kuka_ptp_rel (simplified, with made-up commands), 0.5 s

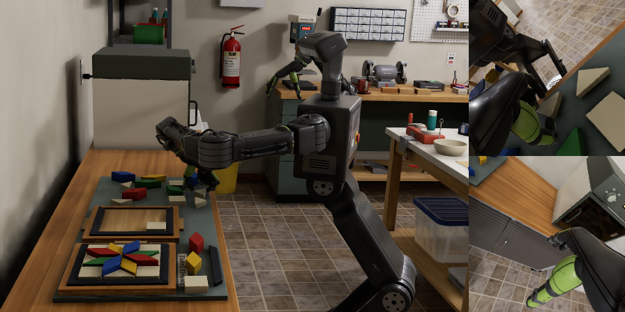R joints 137 91 -74 131 -65 104 -147, 250 -321 260, -1 0 -100, 97 26 -1, 96, tips 15 -12 123, 21 106 124, 4 106 125, -13 107 122, -28 104 102. L joints 85 54 -86 98 120 -109 -116, 362 264 24, -1 0 -100, 97 24 0, 23, tips 16 -21 106, 17 -73 107, 7 -44 73, -10 -40 65, -21 -39 59. Torso joints 418. Base. Camera -286 1931 615, 30 -92 -25, -95 -32 4

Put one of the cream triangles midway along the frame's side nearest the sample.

L: PTP_REL {A1 -0.73, A2 -0.01, A3 -0.13, A4 -0.07, A5 -0.66, A6 0.53, A7 -0.42}
L: GRIP(18.9)
L: SET_thumb({thumb_x -0.1, thumb_y -2.8, thumb_z -0.9})
L: SET_index({index_x 0.2, index_y 3.8, index_z -0.7})
L: SET_middle({middle_x -0.3, middle_y 0.0, middle_z -1.0})
L: SET_ring({ring_x 0.4, ring_y 0.2, ring_z -0.9})
L: SET_little({little_x -0.2, little_y 0.4, little_z -1.1})
